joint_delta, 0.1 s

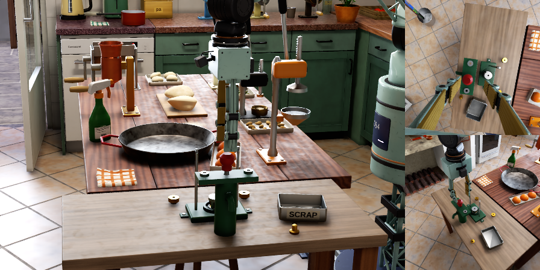R joints -34 50 72 0 57 33, 818 528 1019, 0 0 -100, 1 -100 0, 74. Torso joints 160. Camera 1190 2127 1562, -18 -93 -31, -98 18 1

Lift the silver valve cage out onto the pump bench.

R516485527501491484500
